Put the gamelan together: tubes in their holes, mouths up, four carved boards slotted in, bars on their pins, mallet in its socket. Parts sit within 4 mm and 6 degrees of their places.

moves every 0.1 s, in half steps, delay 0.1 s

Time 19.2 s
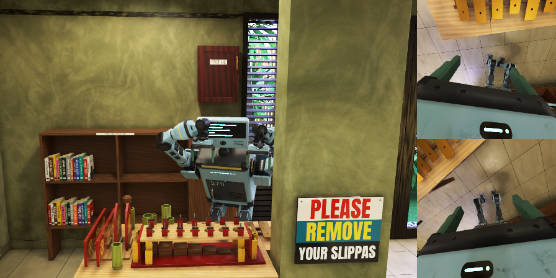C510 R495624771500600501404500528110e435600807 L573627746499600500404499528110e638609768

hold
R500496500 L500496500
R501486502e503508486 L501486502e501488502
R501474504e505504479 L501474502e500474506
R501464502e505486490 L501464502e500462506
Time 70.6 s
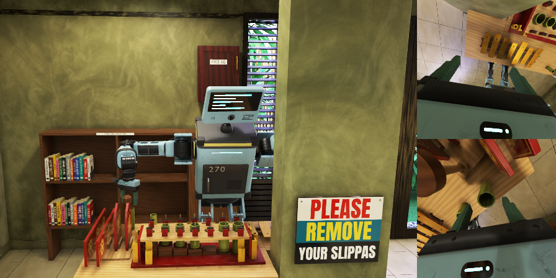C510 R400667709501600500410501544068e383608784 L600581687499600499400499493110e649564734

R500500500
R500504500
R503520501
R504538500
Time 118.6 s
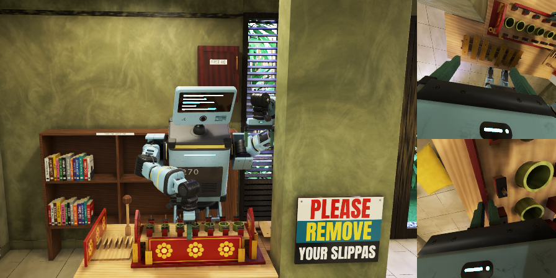C510 R483671616502600502494498600011e429606669 L562581670499600499400499493110e611563718

hold
hold
R500494500e500488500
R500468500
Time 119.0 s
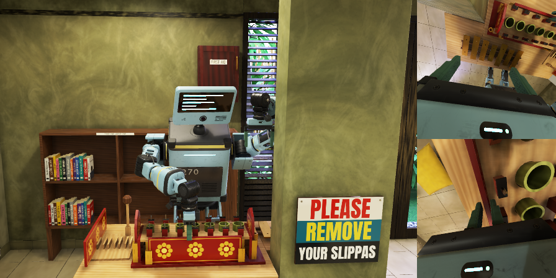C510 R483672616502600502494498600019e429605669 L562581670499600499400499493110e611563718

R498438501
R487416509498494501500
R470412522498486501500
R446432538500476500500
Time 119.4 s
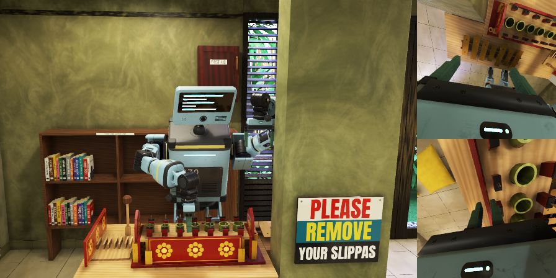C510 R481658618501600501490499600019e423596670 L562581670499600499400499493110e611563718

R426462552502468499512
R415480556500462500500
R412488555500462500500
R412490551501462502500
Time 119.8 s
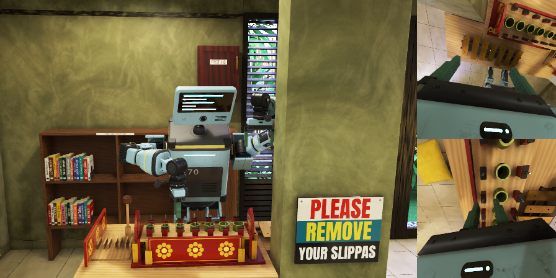C510 R463649630501600500463500593031e400591675 L562581670499600499400499493110e611563718

R411492547503460501500
R410492543503460501500
R408492540500462500500e416496549
R407492536500462500500
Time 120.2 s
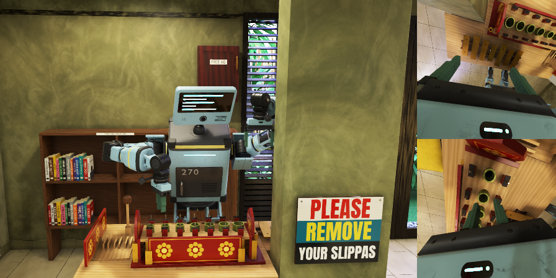C510 R446647639501600501441500581031e381591685 L562581670499600499400499493110e611563718

R405492532501462502500
R406492528501462502500
R404490524500462500500
R404490522502462499500
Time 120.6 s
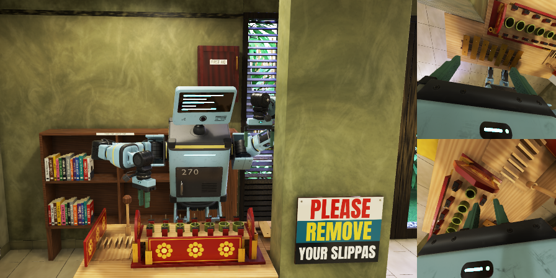C510 R423645646501600500418501558031e365593698 L562581670499600499400499493110e611563718

R404490518501462502500
R402490514501462502500e458506559
R401490510500462500500e462504557
R398492507500460500500
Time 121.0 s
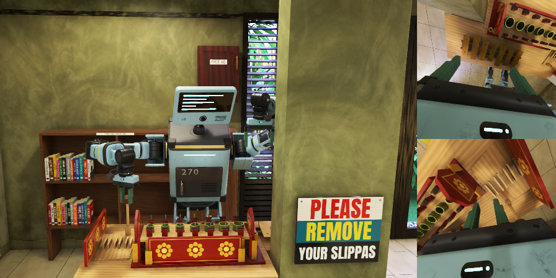C510 R402643649501600500405501532031e355595711 L562581670499600499400499493110e611563718

R399494505501460502500
R397494501501462502500
R400500498502464499500
R417518496502468499500
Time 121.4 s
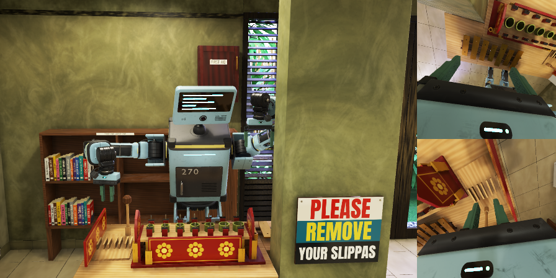C510 R383642650501600500400501508031e350598720 L562581670499600499400499493110e611563718

R443532496501478502500
R471524496499488503500
R491508499
R500500500
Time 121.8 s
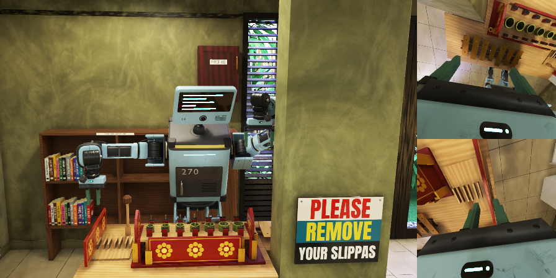C510 R372647649501600500400501493031e349599722 L562581670499600499400499493110e611563718

hold
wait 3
R502500499
hold
hold
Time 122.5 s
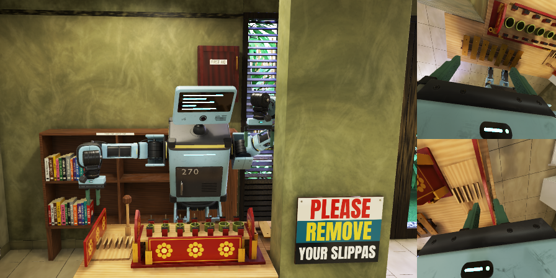C510 R372646649501600500400501493031e349599722 L562581670499600499400499493110e611563718

hold
R500516500
R500536500
R500558500
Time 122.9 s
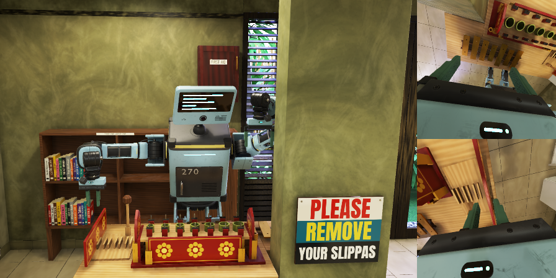C510 R373652649501600500400501494031e349600722 L562581670499600499400499493110e611563718

R500572500
R501578502e499510498
R501576502e501508497
R500562500499500498500
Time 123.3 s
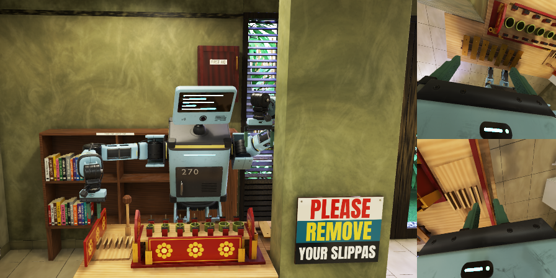C510 R373666649501600500400501494031e349603722 L562581670499600499400499493110e611563718

R500546500
R500524500
hold
R500500500
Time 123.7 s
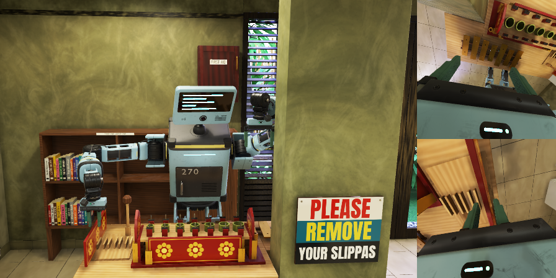C510 R373672649502600500400502494031e350604721 L562581670499600499400499493110e611563718

R500500500500500500469
hold
hold
hold
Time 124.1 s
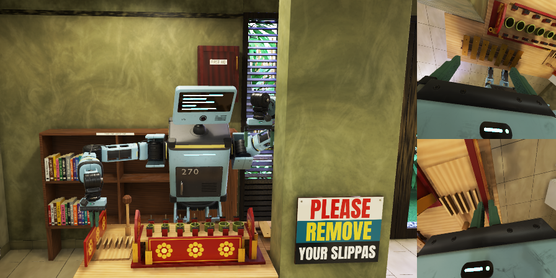C510 R373672649502600500400502494011e350604721 L562581670499600499400499493110e611563718

hold
hold
R500468500
R500434500
R499404498
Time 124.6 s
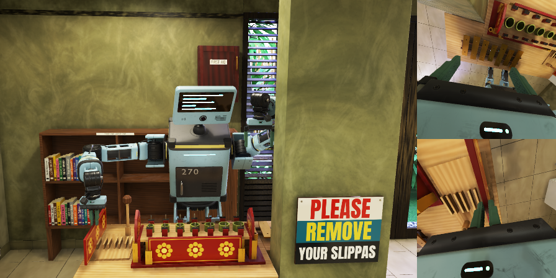C510 R373666649502600500400502494011e349603722 L562581670499600499400499493110e611563718

R499392498
R499384498
R500386500
R500388500e506468489 Le500502500
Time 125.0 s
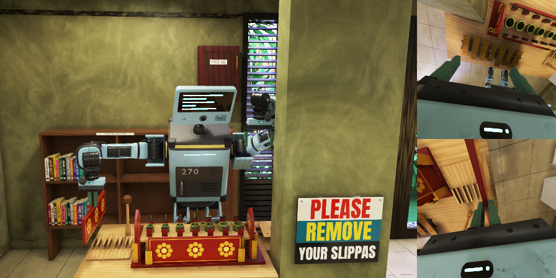C510 R372639649502600500400502493011e350598722 L562581670499600499400499493110e611563718

R504390499500502500500e511464483
R519396499500510500500e514466480
R539410502498518501500
R563440503498526501500
